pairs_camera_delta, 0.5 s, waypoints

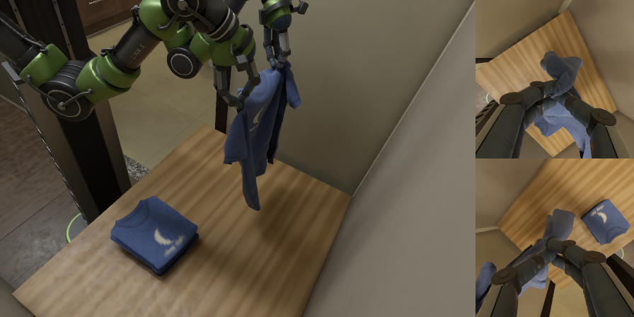R -1 -125 649, 8 75 66, -94 27 -19, 0, tips 0 -7 144, 12 0 146, -12 1 146. L 104 -248 777, 12 76 64, 35 57 -75, 0, tips 0 8 146, 12 -4 147, -12 -4 146. Base. Camera 903, 9 -68 -73

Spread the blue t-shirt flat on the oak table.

R: position x=-20 y=+34 z=-34 rotation rx=-0.3 ry=+2.5 rz=+2.8 thumb thumb_x=+0 thumb_y=+31 thumb_z=-21 index index_x=+0 index_y=-26 index_z=-16 middle middle_x=+0 middle_y=-26 middle_z=-16 | L: position x=-8 y=+40 z=-39 rotation rx=-0.5 ry=+2.2 rz=+2.6 thumb thumb_x=+0 thumb_y=-35 thumb_z=-24 index index_x=+0 index_y=+28 index_z=-17 middle middle_x=+0 middle_y=+26 middle_z=-16 | base forward=-12 left=+12 turn_left=+3.1
